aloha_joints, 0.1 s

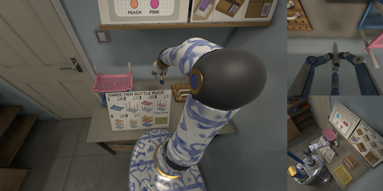R joints 3 3 -1 120 0 22 -59, 551 -37 314, 58 -5 -82, 47 83 29, 14, tips 0 -14 147, 15 9 147, -12 7 146. Torso joints 571. Base. Camera 13 140 787, 60 -9 -80, -15 -99 0
[0.050, 0.059, -0.023, 2.089, -0.008, 0.378, -1.037, 0.10, 0.000, -0.014, 0.147, 0.015, 0.009, 0.147, -0.012, 0.007, 0.146, 0.571, 0.000, 0.000, 0.000]

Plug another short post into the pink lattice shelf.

[-0.003, 0.040, 0.028, 2.073, -0.015, 0.413, -1.033, 0.00, 0.001, 0.000, 0.140, -0.003, -0.004, 0.136, 0.002, 0.000, 0.138, 0.571, 0.000, 0.000, 0.000]
